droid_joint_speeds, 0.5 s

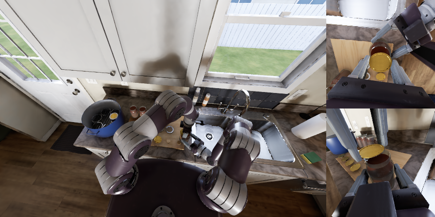R joints 28 76 27 109 -68 -86 -30, 382 -126 116, 68 68 -25, 71 -71 0, 75. L joints -42 41 21 85 -1 33 126, 390 -104 183, 0 1 -100, -99 11 0, 61. Torso joints 939. Base. Camera 19 7 899, 62 8 -78, 12 -99 0

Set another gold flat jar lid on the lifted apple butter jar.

[0.00, 0.00, 0.00, 0.00, 0.00, 0.00, 0.00, 0.32, -0.03, 0.08, -0.01, -0.08, -0.01, 0.00, 0.04, 0.46, 0.000, 0.000, 0.000, 0.000]
